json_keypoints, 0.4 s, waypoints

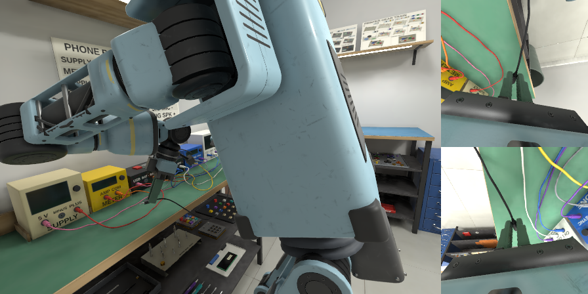R 370 -344 882, 13 -41 -90, 96 29 1, 11. L 326 143 881, 21 37 -91, -87 50 0, 10. Base. Camera -158 490 1143, 54 -81 -22, -84 -55 -6
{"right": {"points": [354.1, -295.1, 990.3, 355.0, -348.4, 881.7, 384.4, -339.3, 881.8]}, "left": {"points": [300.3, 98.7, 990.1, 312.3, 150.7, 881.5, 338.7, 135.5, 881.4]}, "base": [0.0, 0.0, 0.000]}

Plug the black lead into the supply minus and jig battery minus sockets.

{"right": {"points": [383.3, -187.0, 989.4, 411.1, -230.6, 880.7, 425.7, -216.9, 880.8]}, "left": {"points": [343.3, 159.0, 996.4, 377.4, 199.0, 888.0, 389.8, 183.3, 888.0]}}
